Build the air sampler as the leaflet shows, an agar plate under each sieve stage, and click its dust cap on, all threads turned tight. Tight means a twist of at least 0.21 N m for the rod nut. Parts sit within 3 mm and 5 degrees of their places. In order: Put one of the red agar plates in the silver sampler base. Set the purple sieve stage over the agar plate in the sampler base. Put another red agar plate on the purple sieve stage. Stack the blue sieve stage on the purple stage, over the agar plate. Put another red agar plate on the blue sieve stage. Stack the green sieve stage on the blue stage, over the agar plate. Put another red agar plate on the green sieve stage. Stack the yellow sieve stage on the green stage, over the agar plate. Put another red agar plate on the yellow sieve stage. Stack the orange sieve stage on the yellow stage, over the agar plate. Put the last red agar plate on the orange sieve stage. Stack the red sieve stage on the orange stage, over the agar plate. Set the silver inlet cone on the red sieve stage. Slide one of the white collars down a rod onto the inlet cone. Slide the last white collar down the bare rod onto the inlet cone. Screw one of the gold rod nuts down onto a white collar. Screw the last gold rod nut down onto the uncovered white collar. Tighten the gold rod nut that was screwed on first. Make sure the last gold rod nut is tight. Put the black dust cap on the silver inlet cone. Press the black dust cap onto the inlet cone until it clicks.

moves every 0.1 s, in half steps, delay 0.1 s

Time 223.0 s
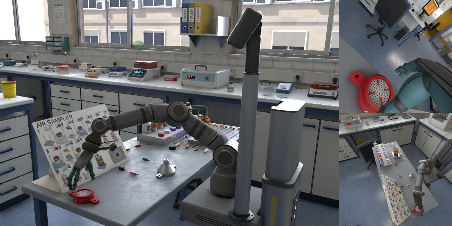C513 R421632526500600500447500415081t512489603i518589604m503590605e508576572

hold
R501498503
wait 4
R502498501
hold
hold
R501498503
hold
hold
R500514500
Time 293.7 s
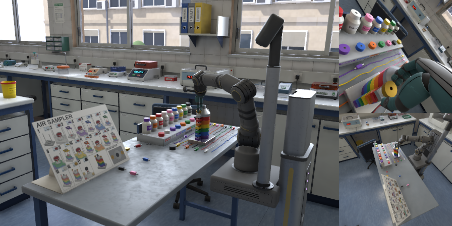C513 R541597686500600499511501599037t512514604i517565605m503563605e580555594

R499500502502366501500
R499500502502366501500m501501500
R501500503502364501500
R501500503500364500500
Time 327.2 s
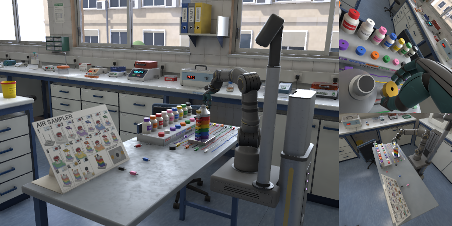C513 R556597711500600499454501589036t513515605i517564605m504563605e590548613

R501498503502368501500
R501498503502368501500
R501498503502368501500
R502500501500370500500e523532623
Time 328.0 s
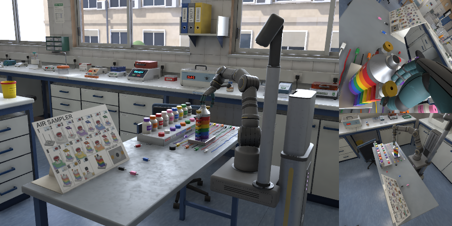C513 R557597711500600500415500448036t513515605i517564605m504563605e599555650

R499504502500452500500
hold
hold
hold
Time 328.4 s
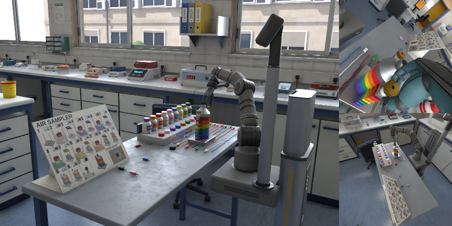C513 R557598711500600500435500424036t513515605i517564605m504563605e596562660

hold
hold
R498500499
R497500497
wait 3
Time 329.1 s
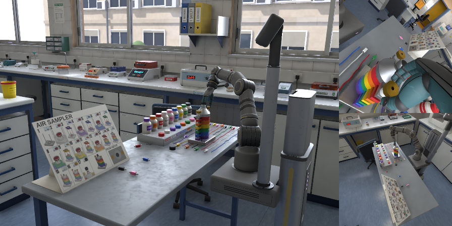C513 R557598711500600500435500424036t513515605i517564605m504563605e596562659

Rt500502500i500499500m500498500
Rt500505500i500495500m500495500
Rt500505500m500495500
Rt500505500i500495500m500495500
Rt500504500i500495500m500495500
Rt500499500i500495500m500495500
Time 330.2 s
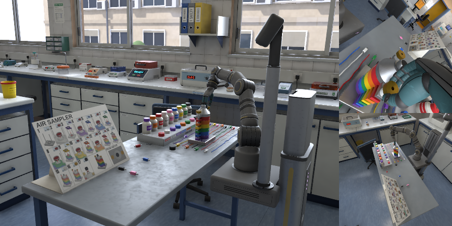C513 R557598711500600500435500424022t513522604i518556605m503556605e597562659

R498500499498536499500i499488497m500492498
R496500499498580499500
R496500499500614500500
R496500501500628500500
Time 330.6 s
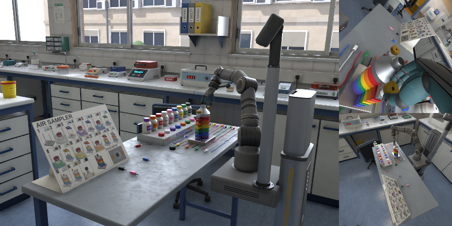C513 R557598711500600500415500447021t513522604i517556605m503555605e598559655

R497500501500630500500
R497500501500630500500
R497502501500630500500
R499502504500630500500
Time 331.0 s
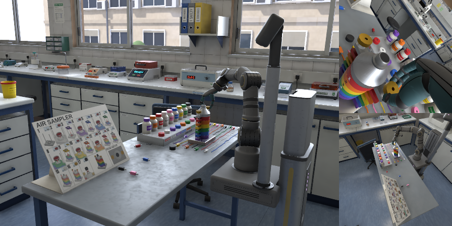C513 R556598711500600500406500535021t512521604i517555605m503555606e596548628

R499502504500630500500e469498404
R499502502501630498500
R499502502501630498500
R499500502500628500500e447510464
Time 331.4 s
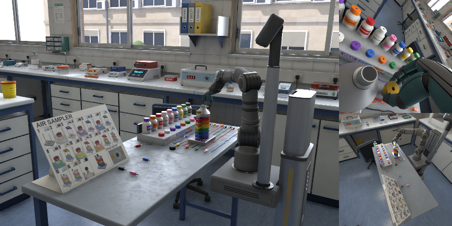C513 R556598711500600499452501588021t512522604i517556605m503556606e591548615

R501500503500630500500
R501502503501630498500e433512514
R501500503501630498500e422518533
R502498501501628498500
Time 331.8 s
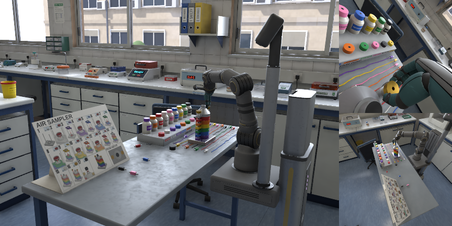C513 R556598711500600500530500595021t512522604i517556605m503556606e581550612

R502498501500628500500
R502500501500628500500
R502502501499628502500
R502502501497628501500
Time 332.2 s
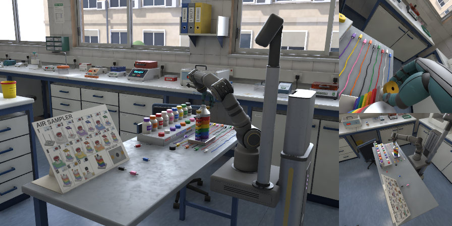C513 R556598711500600501594500535021t513522604i517556605m503556606e557562625

R500502500498596499500
R500502500498552499500
hold
hold
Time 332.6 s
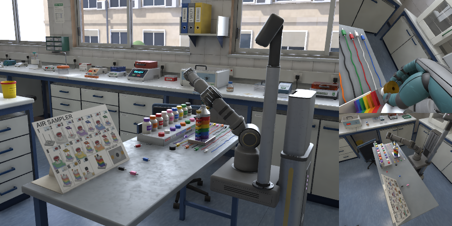C513 R556598711500600500600500492021t513522604i517556605m503556606e552570638

hold
R501500498t501512497i500493498m501495498
R501498498500492500500t500503500i500498500m500499500
R500494500500454500500t500499500i500501500m500501500
R498492499499412502500t500499500i500502500m500502500e538442414
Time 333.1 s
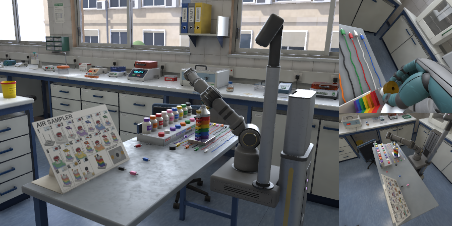C513 R557598711500600500600500495023t513520605i518556606m503556606e552570637

R499490497499380502500t500499500i500502500m500502500e570420394
R501492498500370500500t499498500i500502500m500502500e604414400
R500498500502368501500t499495500i500505500m500507500e627424420
R497504501500370500500i500505500m500506500e622444438
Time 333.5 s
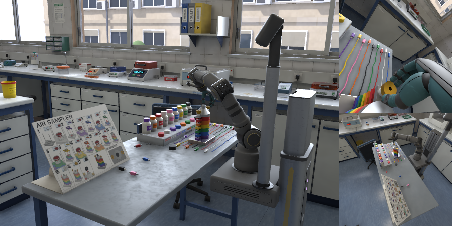C513 R556596711500600500580500561028t513519605i518560606m503559606e561558621

R497508501500372500500t500497500m500503500
R497506501501372498500i500501500e586478467
R498504499500372500500
R500500500500370500500m500500499
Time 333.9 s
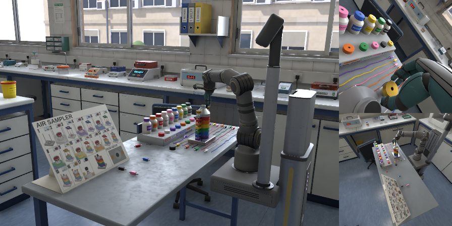C513 R556598711500600499511501599036t512515605i518564606m503564606e582550612

R502498501500370500500
R503500503502370501500
R501500503502370501500
R501500503502368501500
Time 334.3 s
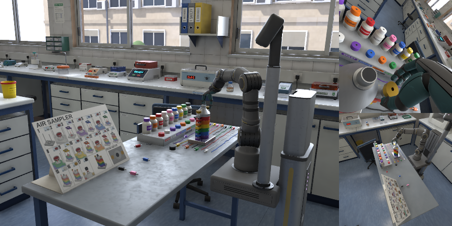C513 R556597710500600499436501577036t513515605i518564606m503564605e592548615

R501498503502368501500
R501498503502368501500
R502500501500370500500e523534625
R504502501500370500500
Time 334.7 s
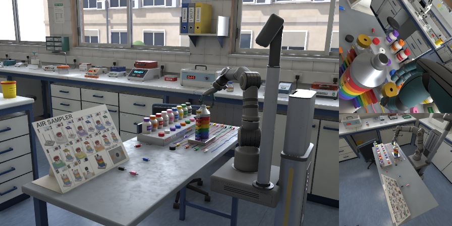C513 R556597711501600500400501494036t513515605i518564606m503564605e597551639

R505504504500370500500
R503506503499376502500
R499506502498412499500
R500504500498456499500
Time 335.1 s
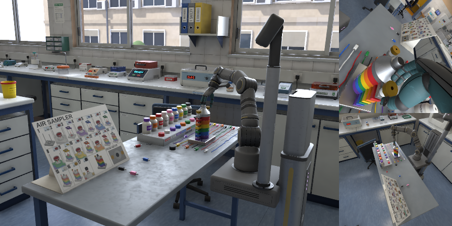C513 R557598711500600500427500432036t513515605i518564606m503564605e598559655

hold
hold
hold
Rt500503500i500497500m500498500
Rt500506500i500494500m500495500
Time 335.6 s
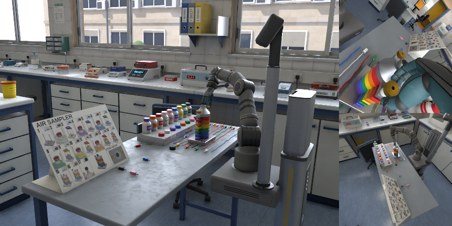C513 R557598711500600500435500424035t513515605i518563606m503563605e596563660

Ri500494500
Rt500505500i500494500m500495500
Rt500500499i500493500m500495500
Ri500498499m500495500
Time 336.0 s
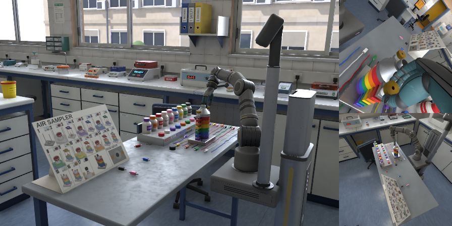C513 R557598711500600500435500424025t513520605i518558606m503558605e596563660

Ri500499499m500495500
Rt501508499i500493498m500499499
Rt501515497i499489497m501498498
Rt501516497i499488497m501497498
R499500502500506500500t501513497i499489497
R498498499500540500500t501513497
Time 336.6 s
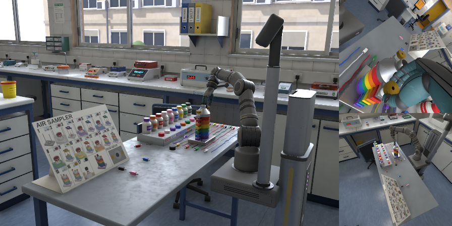C513 R557598711500600500434500425022t513521604i518556605m504556605e596562660

R498498499502584501500i500488497m500496499
R496500499502616501500t501515496i499487497m500495499
R497500501500628500500t501516495i499487496m500495498
R497500501500630500500t501513497i499490497m500496499
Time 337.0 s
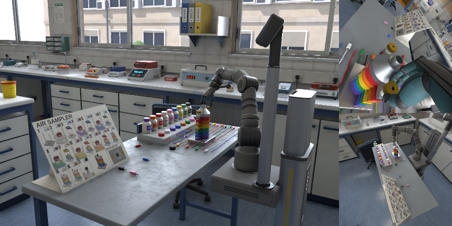C513 R556598710500600500406500467022t513521604i518555606m504556605e598553644

R497500503500630500500i499491497m500497499
R499500504500630500500
R499500504500630500500
R501500504500630500500
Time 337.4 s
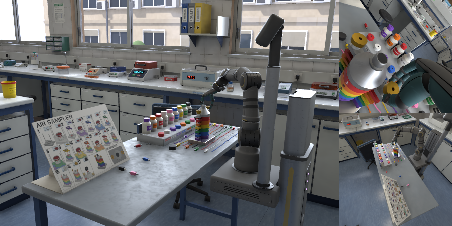C513 R556599711500600499407501537022t512521604i518554605m503556605e595548627

R499500502502630501500t502514496i499490497m500496498e467502422
R501500503502630501500t502515496i499488497m500495498
R501500503501630498500t502517495i499487496m500494498
R501500504501630498500t502517495i499486495e449508499
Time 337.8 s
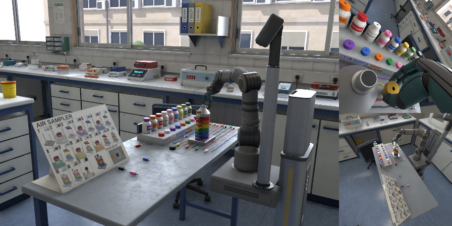C513 R556599711500600499473500596021t513522604i518555606m503557605e588549612

R501502503501628498500
R501502503501604498500m501493498e497498556
R502500501500574500500e542492577
R503498499500552500500
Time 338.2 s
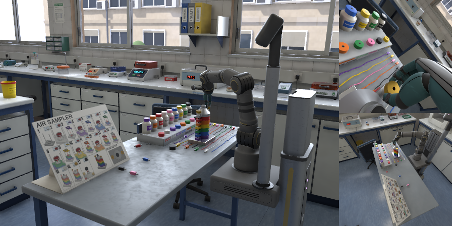C513 R556599711500600500538500593021t513522604i518555605m503556605e583549616

R503496499500544500500
R502498501500542500500
R502500501500542500500
R502500501499562502500
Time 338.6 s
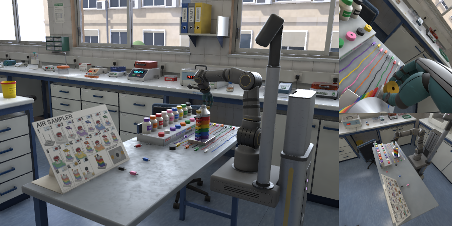C513 R556599711500600500566500575021t513522604i518555605m504556605e597550636

R502500501497590501500
R502500501498598499500
R500500500499580497500e456536563
R501500498499558497500
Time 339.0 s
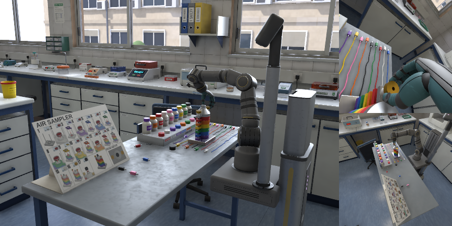C513 R556599712499600500592501539021t513522604i518555605m504556605e594555649

R501500498500548500500e463516519
R501502498498544499500e454508503
R501502498500544500500e441504487
R499498497500532500500e452502485
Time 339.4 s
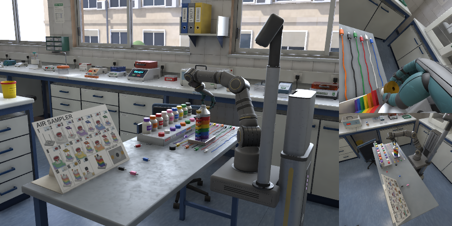C513 R557599712500600500600500506021t513522604i518555605m504556605e587559654

hold
hold
hold
hold
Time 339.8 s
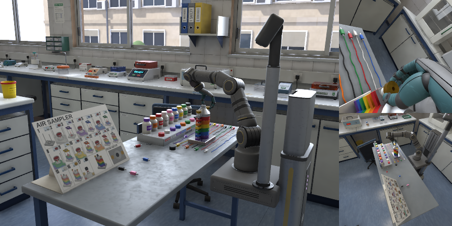C513 R557599712500600500600500491021t513522604i518555605m504556605e581559652

Rt500511497i500492498m500496498
R498498499499490502500t500502500i500499500m500499500
R498494499499450502500t500499500i500501500m500501500
R500492500499404502500t500498500i499501500m500501500
R498492499500372500500t500498500i500501500m500502500
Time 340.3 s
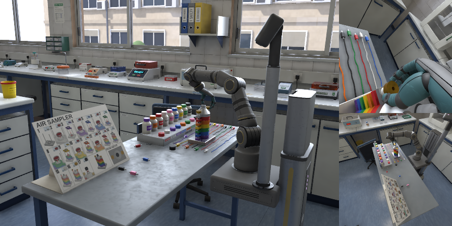C513 R556598712499600500598501518025t514520604i518557606m504558605e584555646

R498496499500362500500t499498500i500502500m500502500
R498498499500360500500t499495500i500506500m500506500
R499500497500360500500t499496500i500506499m500505500
R501500498502362501500i500504500m500503500
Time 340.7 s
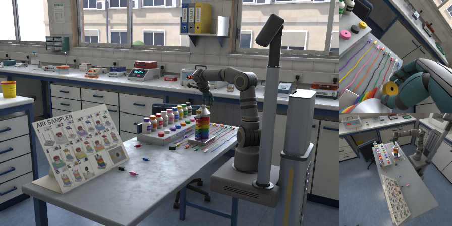C513 R556598711500600499559501581033t513516604i518561606m504562605e590549630

R500498500502364501500
R499496502501370503500
R499496502501374503500
R501498503501376503500
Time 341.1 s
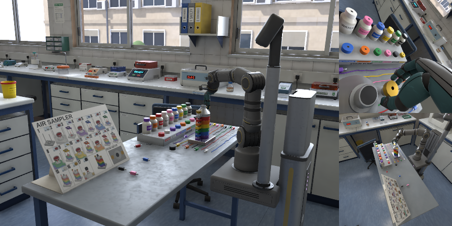C513 R556598710501600499479501598036t513515604i518564606m504564605e595548615

R501500503501376503500
R501500504499372502500
R499498504500366500500
R499498502502360501500
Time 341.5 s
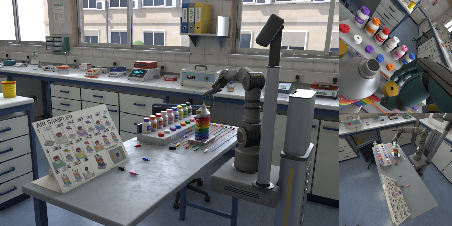C513 R556598711501600499417501555036t513515604i518564606m504564605e597548621

R499500502501358503500
R501502503499358502500
R501508503497358501500
R504508501498382499500
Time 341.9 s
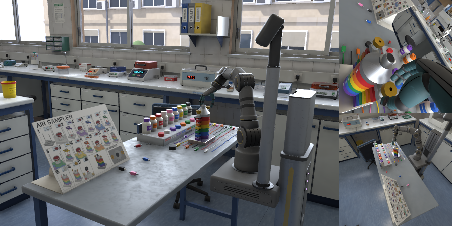C513 R556597711500600501404501470036t513515604i518564606m504564605e592552641

R502506501498428499500
hold
R500502500500494500500
R500500500
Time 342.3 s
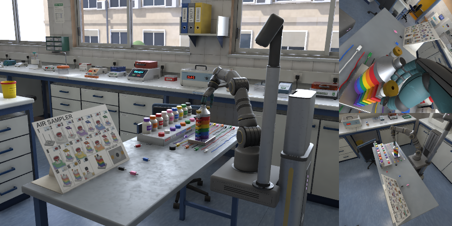C513 R557598711500600500425500433036t513515604i518564606m504564605e588559655

hold
Rt500506500i500494500m500495500
hold
Ri500493500m500495500
Rt500505500i500493500m500495500
